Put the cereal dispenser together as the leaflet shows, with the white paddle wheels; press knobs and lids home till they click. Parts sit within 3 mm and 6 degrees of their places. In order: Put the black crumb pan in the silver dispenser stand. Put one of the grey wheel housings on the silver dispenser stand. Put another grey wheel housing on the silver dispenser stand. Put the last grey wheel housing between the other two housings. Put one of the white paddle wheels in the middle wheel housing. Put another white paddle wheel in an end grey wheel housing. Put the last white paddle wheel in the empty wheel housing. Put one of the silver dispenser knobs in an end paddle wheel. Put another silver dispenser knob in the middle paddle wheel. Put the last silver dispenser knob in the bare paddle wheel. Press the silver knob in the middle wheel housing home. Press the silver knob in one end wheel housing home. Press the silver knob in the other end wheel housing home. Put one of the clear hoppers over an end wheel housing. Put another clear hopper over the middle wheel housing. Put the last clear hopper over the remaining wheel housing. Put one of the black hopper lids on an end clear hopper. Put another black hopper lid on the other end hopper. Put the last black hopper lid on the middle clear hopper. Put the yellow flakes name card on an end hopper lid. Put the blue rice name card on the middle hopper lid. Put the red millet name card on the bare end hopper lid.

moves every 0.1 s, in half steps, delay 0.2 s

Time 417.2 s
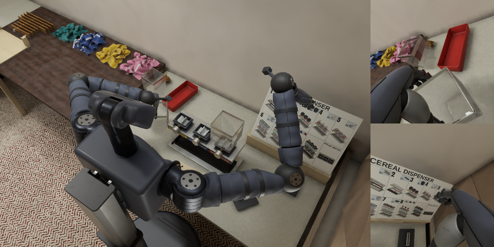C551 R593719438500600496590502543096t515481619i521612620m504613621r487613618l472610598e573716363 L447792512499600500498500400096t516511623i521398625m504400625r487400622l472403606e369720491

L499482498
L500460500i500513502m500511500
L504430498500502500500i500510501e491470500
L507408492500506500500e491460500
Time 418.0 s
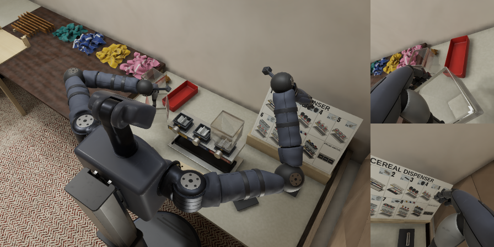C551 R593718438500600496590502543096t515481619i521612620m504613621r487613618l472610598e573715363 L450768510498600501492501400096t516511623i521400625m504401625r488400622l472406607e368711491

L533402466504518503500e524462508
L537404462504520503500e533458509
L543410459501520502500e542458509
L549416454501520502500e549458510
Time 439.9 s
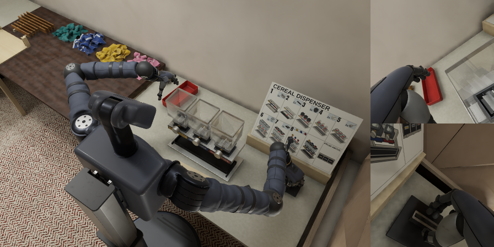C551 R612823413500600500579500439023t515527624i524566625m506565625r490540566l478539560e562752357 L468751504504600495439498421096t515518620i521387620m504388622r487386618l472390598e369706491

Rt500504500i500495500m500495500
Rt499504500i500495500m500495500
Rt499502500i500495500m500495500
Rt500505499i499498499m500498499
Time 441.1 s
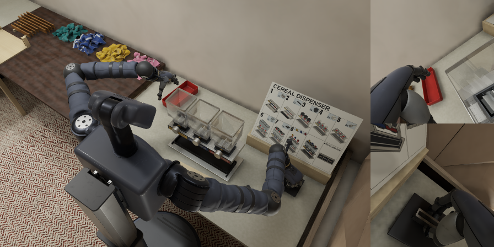C551 R612825413500600500579500439013t515532624i523560625m506560625r490540561l479539555e561753357 L468751504504600495439498421096t515518620i521387620m504388622r487386618l472390598e369706491

R500480500
R498458501r500501498l500501498
R493432508500494500500
R484414517500488500500e520468481
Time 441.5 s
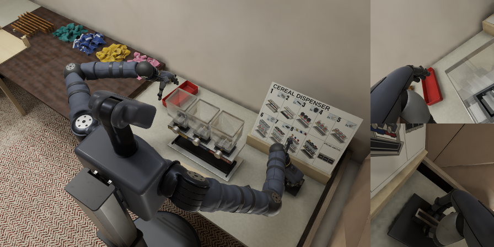C551 R612819414501600500580500439013t515532624i523560625m506560625r490541558l479540552e562752356 L468751504504600495439498421096t515518620i521387620m504388622r487386618l472390598e369706491

R473408531500480500500r499501499l500501499e520466486
R466410541500472500500e517470494
R462414550500466500500e513474500
R460416555502466499500r500501499l500501499e511474508
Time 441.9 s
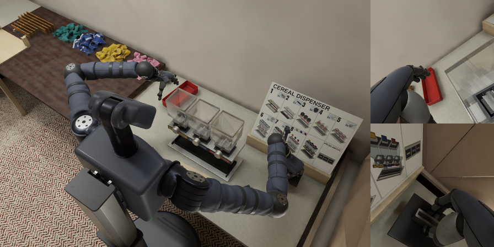C551 R606799421501600500589499454013t515532624i523560625m506560625r490542557l478541551e566745353 L468751504504600495439498421096t515518620i521387620m504388622r487386618l472390598e369707491

R461418557502464499500
R462422559502464499500
R461424561502464499500
R461426561502464499500
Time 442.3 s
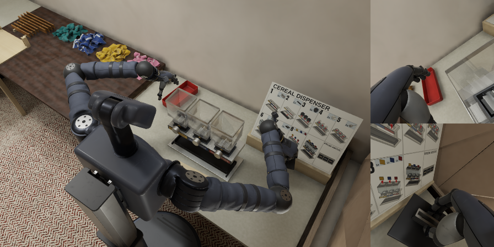C551 R598782433502600502598499479013t515532624i523560625m506560625r490543556l478542551e568740356 L468751504504600495439498421096t515518620i521387620m504388622r487386618l472390598e369706491

R461426561502462499500
R462428560501462497500
R463428562501464497500e504472536
R463428562502464499500e503470539
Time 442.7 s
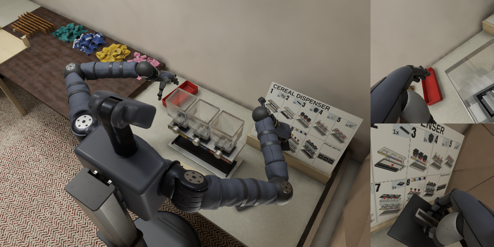C551 R590768445502600503600498503013t515532624i523560625m506560625r490543556l478542551e569736363 L468751504504600495439498421096t515518620i521387620m504388622r487386618l472390598e369706491

R463428562502464499500e501470539
R463428562504464498500
R463428562504462498500
R462430560502462499500
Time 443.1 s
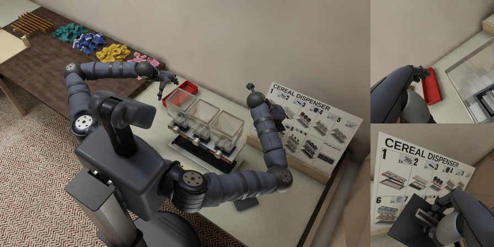C551 R582753458503600505595496530013t515532624i523560625m506560625r490543556l478542551e569729372 L468751504504600495439498421096t515518620i521387620m504388622r487386618l472390598e369707491

R462430560502464499500
R463428562504464498500
R463428562504464498500
R462430560504464498500
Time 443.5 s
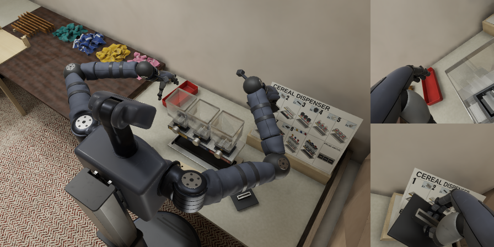C551 R574738472502600507583495555013t515532624i523560625m506560625r490543556l478542551e567723381 L468751504504600495439498421096t515518620i521387620m504388622r487386618l472390598e369707491

R464432559504464498500
R467436556502468499500e482460540
R474448543502474499500e484464532
R481464529502482499500
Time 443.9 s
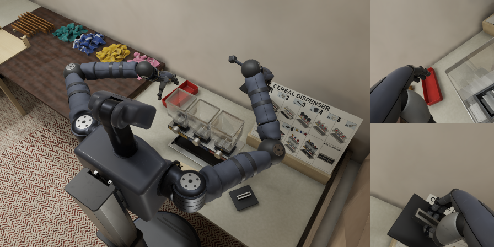C551 R567724485501600508566493574013t515532624i523560625m506560625r490543556l478542551e563715392 L468751504504600495439498421096t515518620i521387620m504388622r487386618l472390598e369707491

R490482516502490499500
hold
R502498499
R501498497
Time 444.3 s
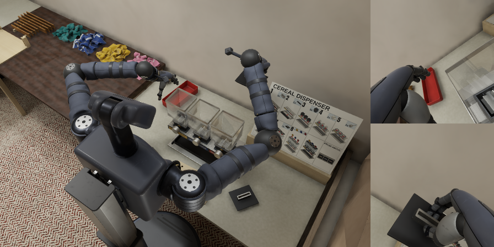C551 R564719489501600509559492580013t515532624i523560625m506560625r490543556l478542551e561711395 L468751504504600495439498421096t515518620i521387620m504388622r487386618l472390598e369707491

hold
hold
B497500500
B487500500
B474500500
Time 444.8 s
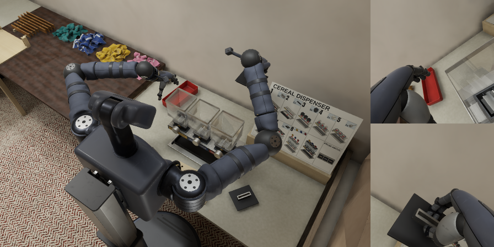C551 R564719489501600509559492580013t515532624i523560625m506560625r490543556l478542551e561712394 L468751504504600495439498421096t515518620i521387620m504388622r487386618l472390598e369707491

B460500500
B450500500
B442500501
B438500501
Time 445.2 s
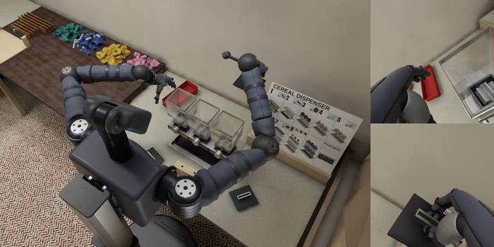C551 R558720480500600509560493580013t515532624i523560625m506560625r490543556l478542551e553712382 L461752495503600494439497421096t515518620i521387620m504387622r487386618l472390598e360707478

B438500501
B441500500
B447500500
B457500500
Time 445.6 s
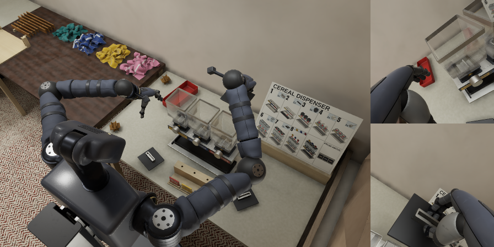C551 R540718454501600510559492580013t515532624i523560625m506560625r490543556l478542551e538712360 L443751469504600495439498421096t515518620i521387620m504388622r487386618l472390598e345707457

B469500500
B482500500
hold
hold
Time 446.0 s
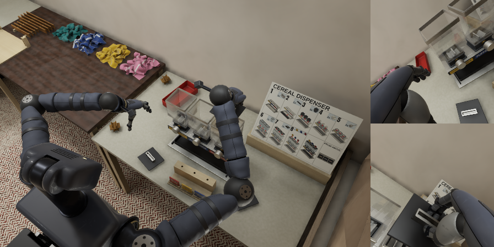C551 R531718442501600510559491580013t515532624i523560625m506560625r490543556l478542551e529712348 L435750457504600495439499421096t515518620i521387620m504388622r487386618l472390598e337707445

hold
hold
hold
hold
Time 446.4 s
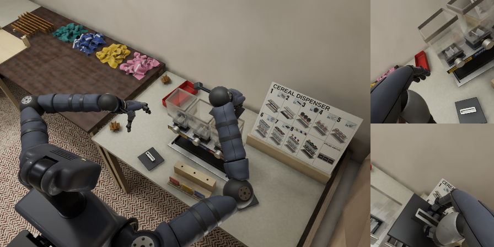C551 R532719443501600509559492580013t515532624i523560625m506560625r490543556l478542551e530712349 L435751458503600495439498421096t515518620i521387620m504388622r487386618l472390598e337707445

hold
hold
hold
hold
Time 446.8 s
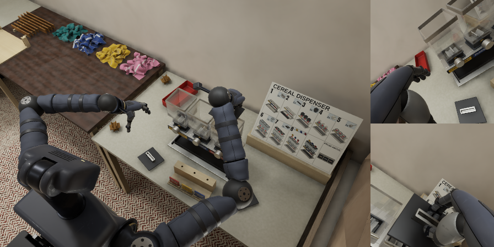C551 R532719443501600509559492580013t515532624i523560625m506560625r490543556l478542551e529712349 L435751458504600495439498421096t515518620i521387620m504388622r487386618l472390598e337707445

R503520496t501521493r500501500
R505542496
R505554497
R504550498503500501500
